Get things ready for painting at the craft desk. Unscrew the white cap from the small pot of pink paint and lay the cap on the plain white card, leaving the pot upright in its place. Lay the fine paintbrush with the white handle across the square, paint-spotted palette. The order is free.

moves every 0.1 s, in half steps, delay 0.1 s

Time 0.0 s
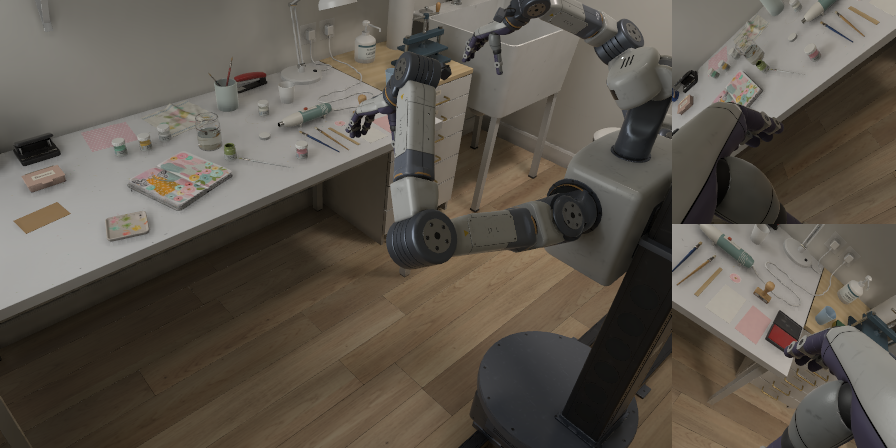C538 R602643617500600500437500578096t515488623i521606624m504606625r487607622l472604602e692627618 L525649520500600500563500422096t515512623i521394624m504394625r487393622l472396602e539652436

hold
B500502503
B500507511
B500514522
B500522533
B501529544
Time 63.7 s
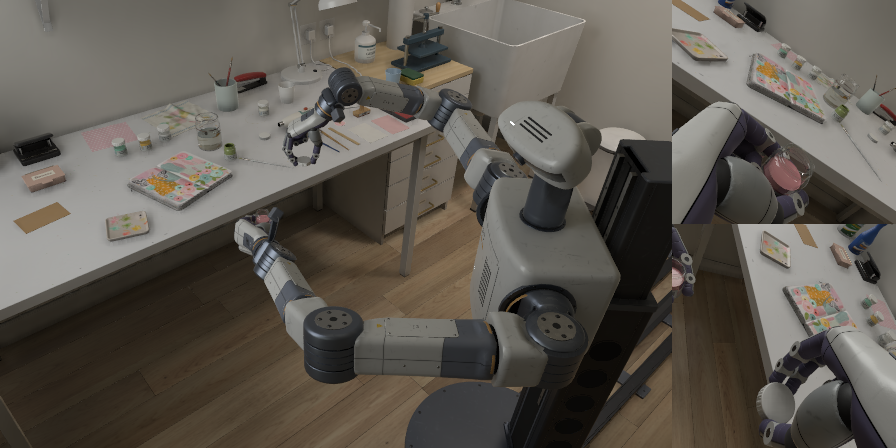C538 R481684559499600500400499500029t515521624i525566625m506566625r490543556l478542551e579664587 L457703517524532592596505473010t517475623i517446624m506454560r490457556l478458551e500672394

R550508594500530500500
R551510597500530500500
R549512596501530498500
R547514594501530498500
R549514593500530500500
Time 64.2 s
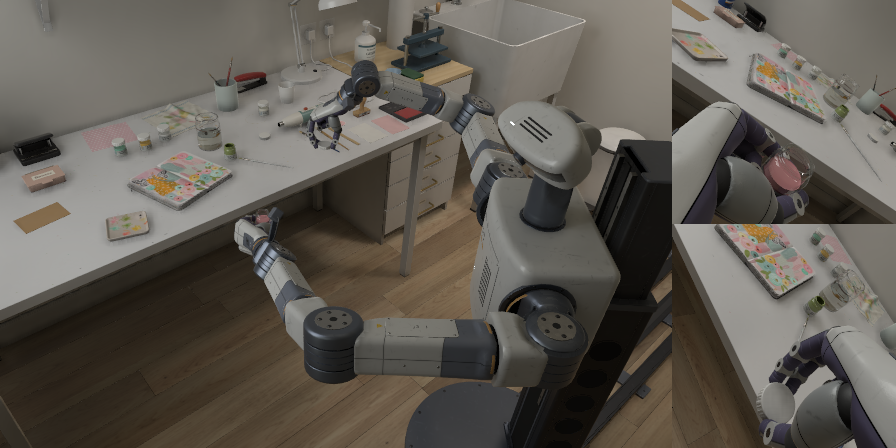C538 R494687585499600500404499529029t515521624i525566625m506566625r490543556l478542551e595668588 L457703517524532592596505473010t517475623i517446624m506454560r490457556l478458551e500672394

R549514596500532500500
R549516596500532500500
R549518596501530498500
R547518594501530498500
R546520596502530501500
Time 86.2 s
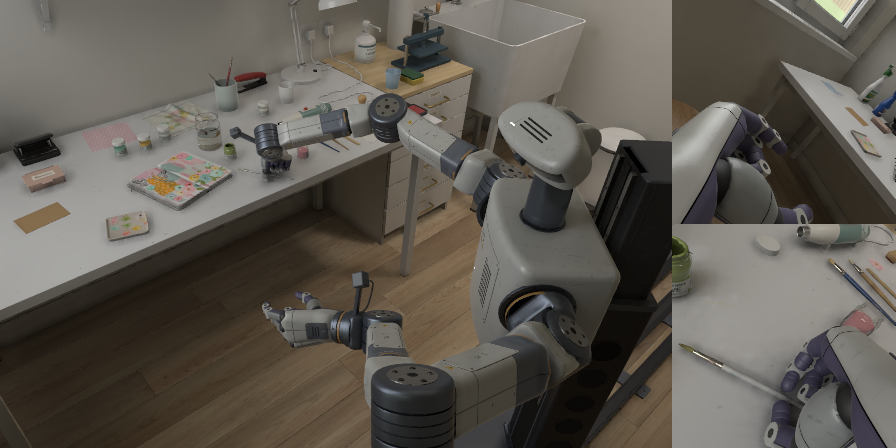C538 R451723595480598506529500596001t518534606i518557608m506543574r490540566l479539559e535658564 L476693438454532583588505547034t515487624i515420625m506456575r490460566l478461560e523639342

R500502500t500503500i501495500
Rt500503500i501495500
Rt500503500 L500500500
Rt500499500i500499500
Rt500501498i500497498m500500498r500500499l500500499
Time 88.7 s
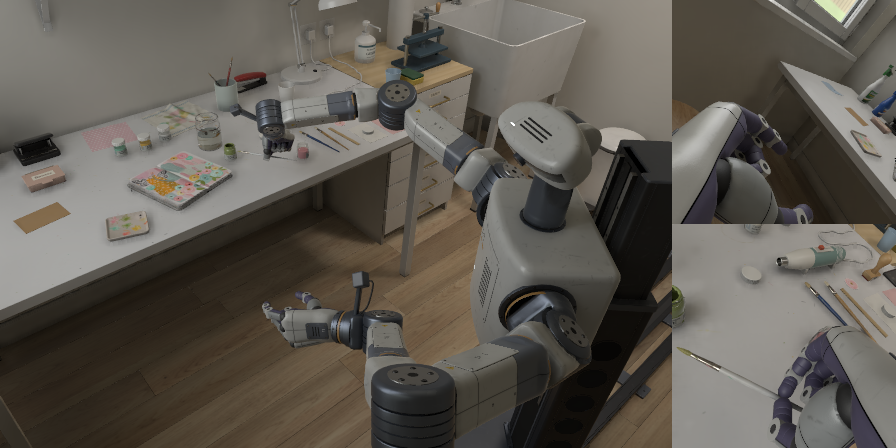C538 R453704592480598506529500596000t518537606i519552608m506544568r490541560l478540555e539649565 L476693438454532583588505547034t515487624i515420625m506456575r490460566l478461560e523639342

hold
hold
B505504500
B513512500
B522522500
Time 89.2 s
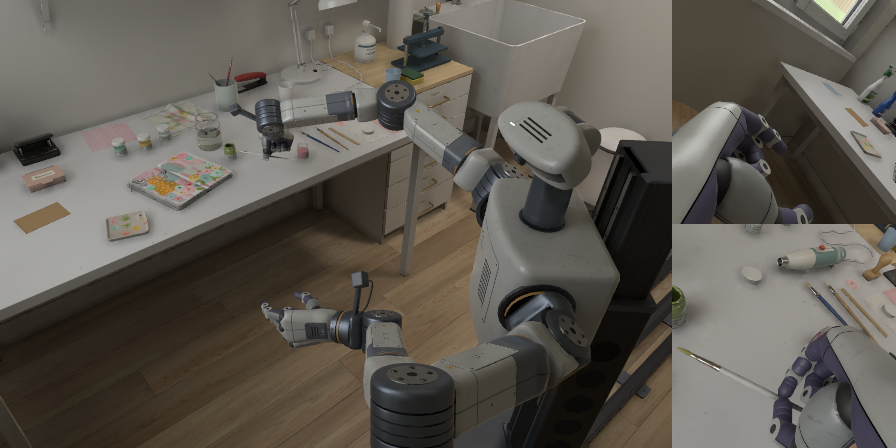C538 R452704591480598505529501596000t518537606i519552608m506544568r490541560l478540555e538649565 L475693438454532583588505547034t515487624i515420625m506456575r490460566l478461560e522639341

B530529500
B537535500
B542540500
B546543500
B546544500
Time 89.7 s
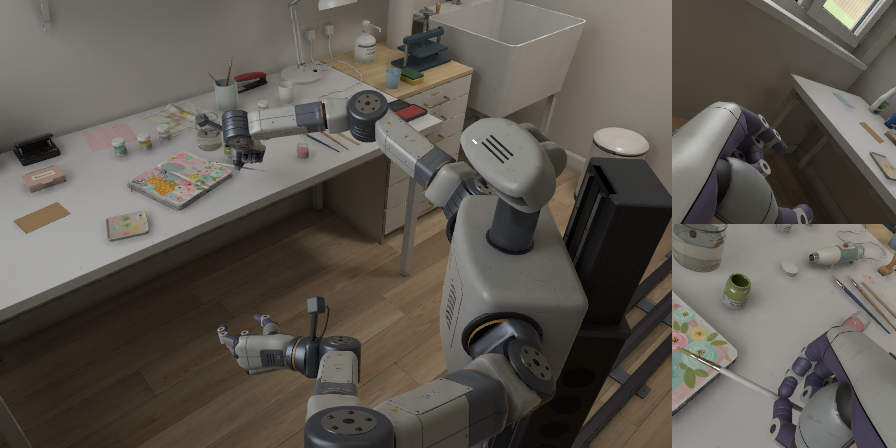C538 R429704572480598506529500596000t518537606i519552608m506544568r490541560l478540555e514649545 L451693418454532583588505547034t515487624i515420625m506456575r490460566l478461560e498639322

B544543500
B542539500
B538535500
B531530500
B523523500
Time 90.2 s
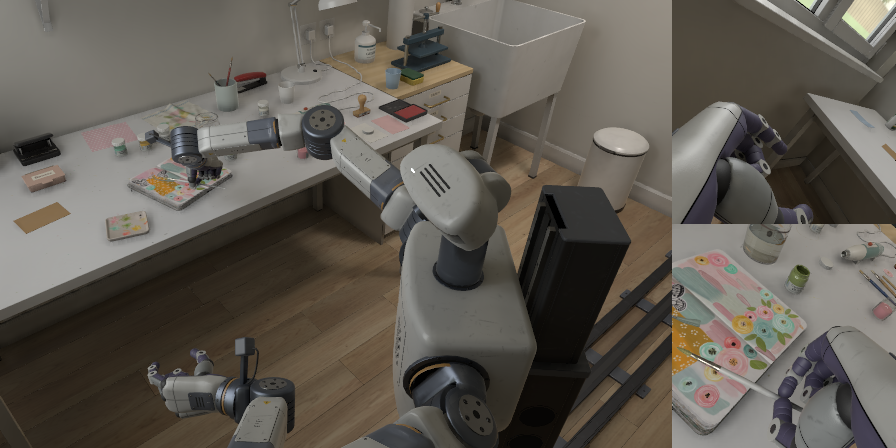C538 R407705554480598506529500596000t518537606i519552608m506544568r490541560l478540555e495649529 L429694400454532583588505547034t515487624i515420625m506456575r490460566l478461560e479639305

B515514500
hold
R502502504
hold
hold
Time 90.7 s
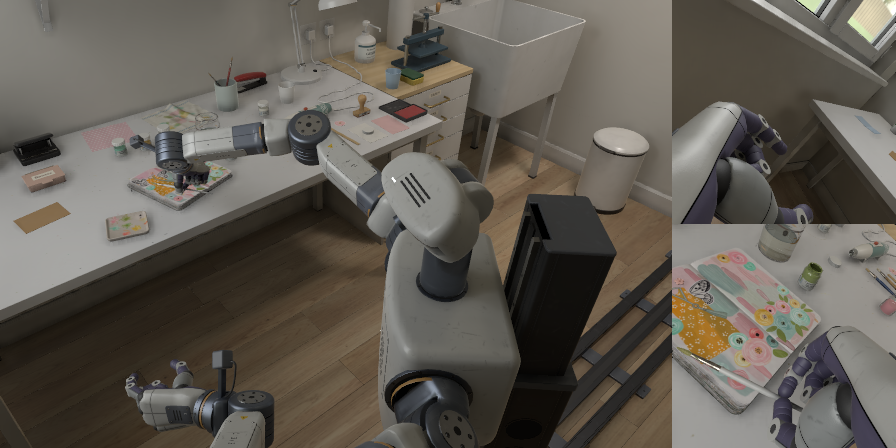C538 R402704550480598506529500596000t518537606i519552608m506544568r490541560l478540555e487649523 L425693396454532583588505547034t515487624i515420625m506456575r490460566l478461560e471639299

hold
hold
hold
hold
R472494481500486500500
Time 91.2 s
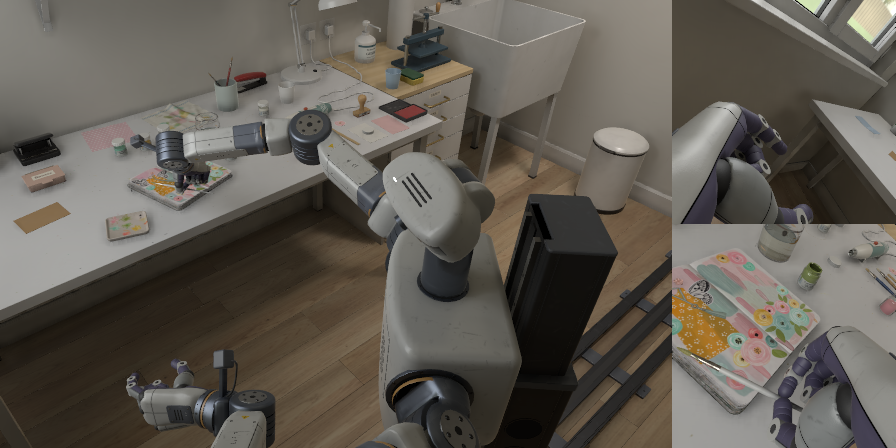C538 R402704550480598506529500596000t518537606i519552608m506544568r490541560l478540555e487649523 L424693396454532583588505547034t515487624i515420625m506456575r490460566l478461560e471639299

R445490463500470500500
R433492453500464500500
R434496455500464500500
R431502456500462500500
R430510460502464501500
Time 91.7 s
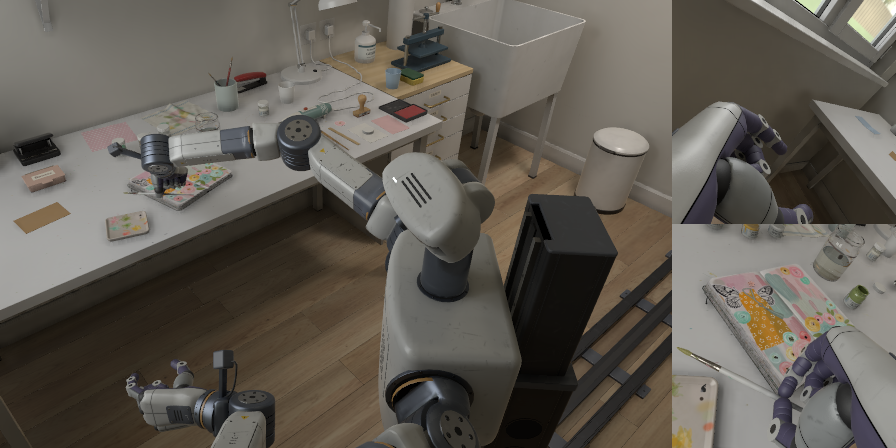C538 R385703538480598499499501600000t518537606i519552608m506544568r490541560l478540555e479650515 L424693396454532583588505547034t515487624i515420625m506456575r490460566l478461560e471639299

R431522466502464501500
R435534471502464501500
R443550481499464502500t500503499
R453558488499466502500i501497498
R473548497502478501500t501504498i501496498m500501499l501500499
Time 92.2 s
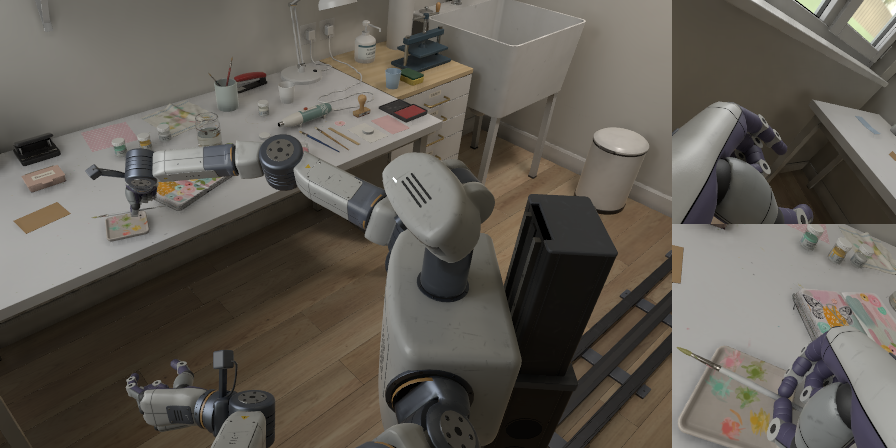C538 R371712531481598493469501595000t517537606i519552608m506544568r490541560l478540555e472657508 L424693396454532583588505547034t515487624i515420625m506456575r490460566l478461560e471639299

R491530499m500501498r500501499
R501520503r499501498l500500498
R501518503t500502499i500497499r499500499l500500499
R499514502m500499501r500499501l500500501
R500506500
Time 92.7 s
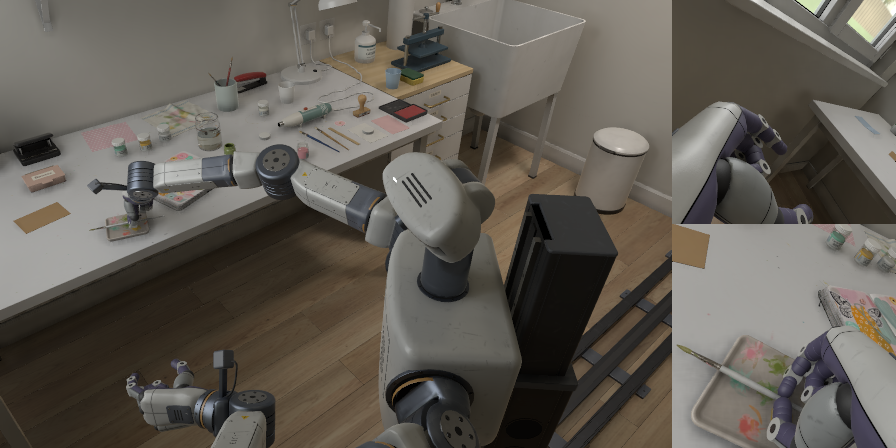C538 R368719531481598493463500593000t518537606i519552608m506544566r490542559l478540553e470663506 L424693396454532583588505547034t515487624i515420625m506456575r490460566l478461560e471639299

hold
hold
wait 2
R500502500
Ri500498499m500500501
R500502500t500501500i500499500
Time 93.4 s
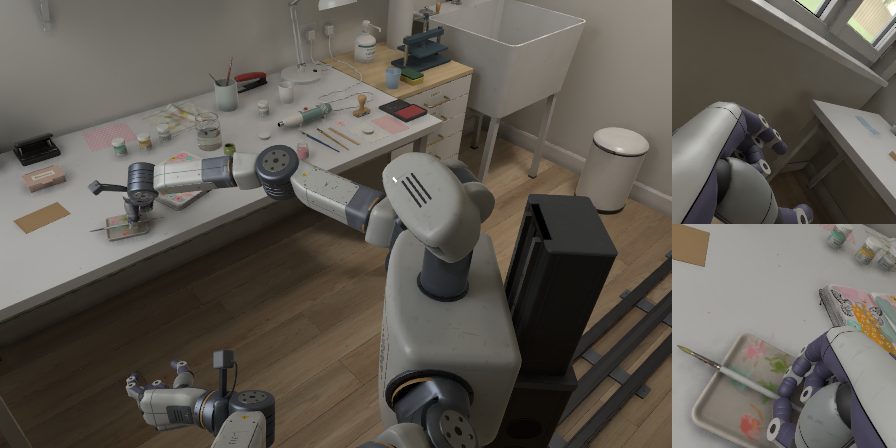C538 R368720531481598493463499593000t518537606i519552608m506543567r490541560l478540554e470663506 L424693396454532583588505547034t515487624i515420625m506456575r490460566l478461560e471639299

Rt500499500i500501500m500500499
Rt500496500i500503500m500500499
Rt500494501i499505500
Rt500491501i498513500m500500502r500500502l500500502
Rt500495500m500499504l500499504
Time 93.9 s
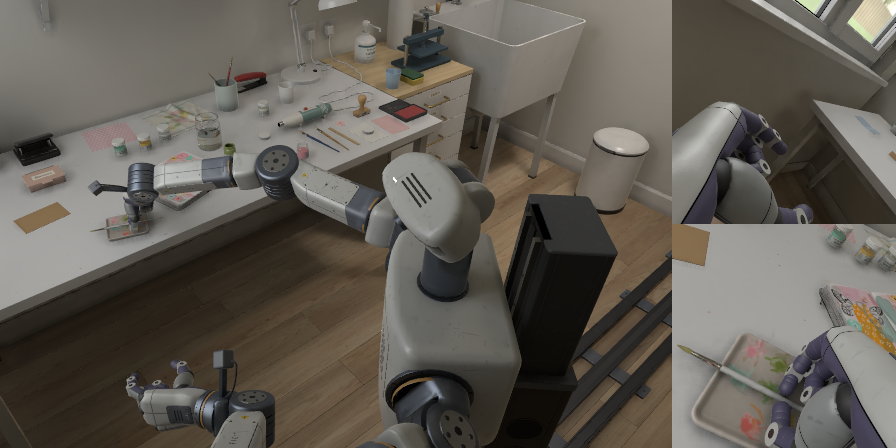C538 R368720531481598493463499593006t517530607i518559609m507543567r490541560l478540555e470663506 L424693396454532583588505547034t515487624i515420625m506456575r490460566l478461560e471639299

Ri499507499m500498504r500500502
Rm500500505r500500502l501499503
Rm500501504r500500502
R500498500r500500502
R500480500r500500502
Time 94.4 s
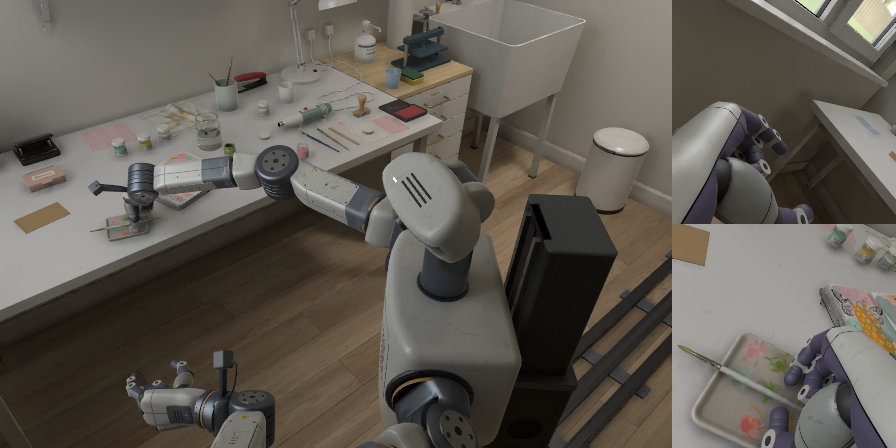C538 R368720531481598493463499593011t518528607i517566608m507543574r490541564l479539559e470663506 L424693396454532583588505547034t515487624i515420625m506456575r490460566l478461560e471639299

R503460499
R511436495r500499501
R521420490r500499501
R537418481
R550428476498500499500
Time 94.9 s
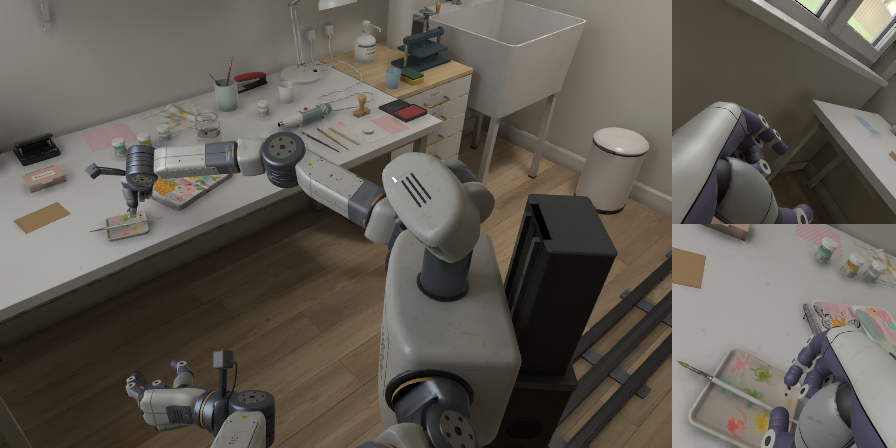C538 R373703529480598493463499593011t518528607i517566608m507543574r490540566l479539559e475653511 L424693396454532583588505547034t515487624i515420625m506456575r490460566l478461560e471639299

R562438469
R567446465
R571454463e558460539
R573458463
R576462462
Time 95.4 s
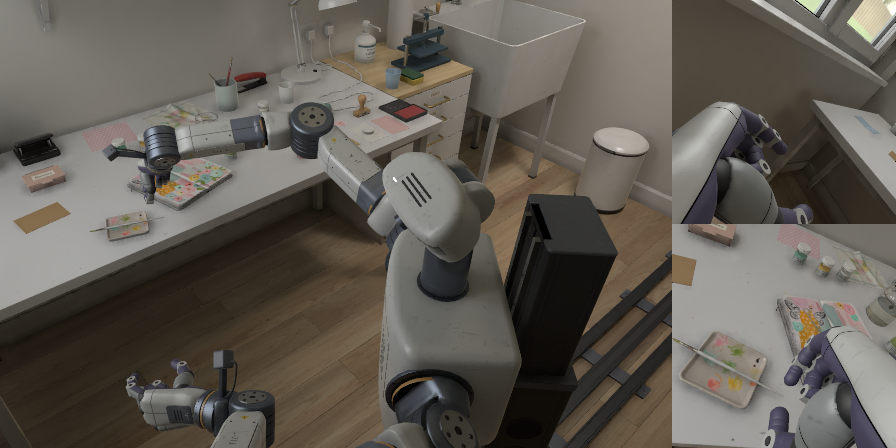C538 R390689520480598493463500593011t518528607i517566608m507543574r490540566l479539559e490642523 L424693396454532583588505547034t515487624i515420625m506456575r490460566l478461560e471639299

R572468464
R544482477
R517494490
hold
hold
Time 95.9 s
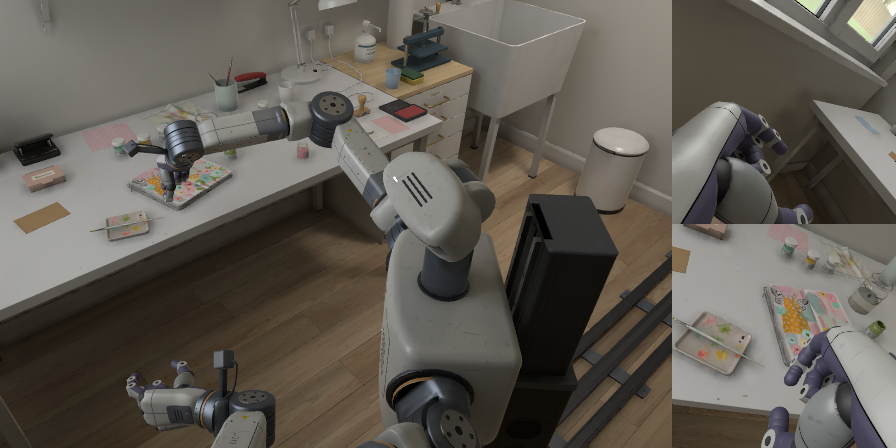C538 R401685515481598493463500593011t518528607i517566608m507543574r490540566l479539559e497640527 L424694396454532583588505547034t515487624i515420625m506456575r490460566l478461560e471639299

hold
hold
hold
hold
hold
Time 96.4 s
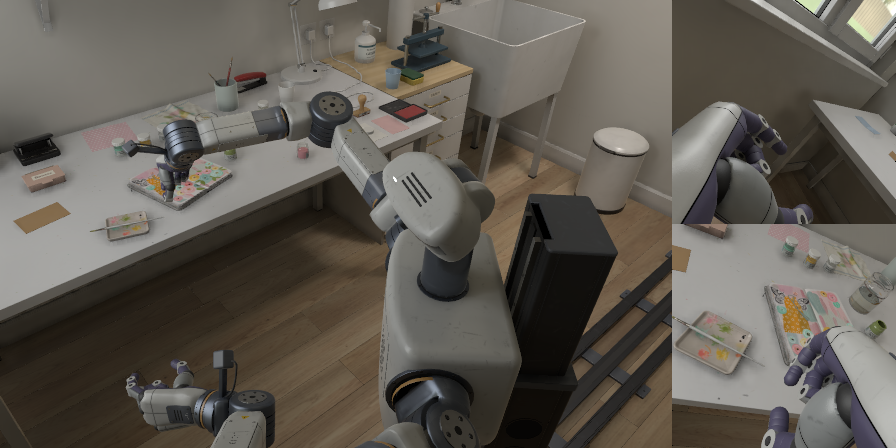C538 R401685515481598492463500593011t518528607i517566608m507543574r490540566l479539559e497640527 L424693396454532583588505547034t515487624i515420625m506456575r490460566l478461560e471639299

hold
hold
hold
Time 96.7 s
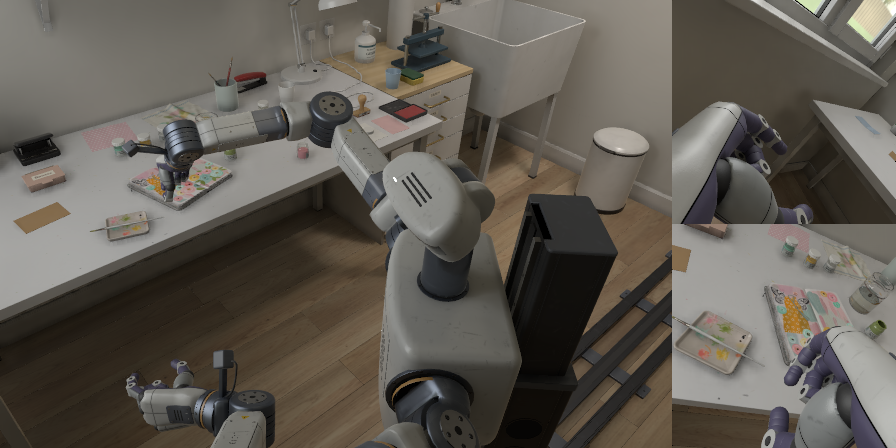C538 R401685515481598492463500593011t518528607i517566608m507543574r490540566l479539559e497640527 L424693396454532583588505547034t515487624i515420625m506456575r490460566l478461560e471639299

hold
hold
hold
hold
hold
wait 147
done
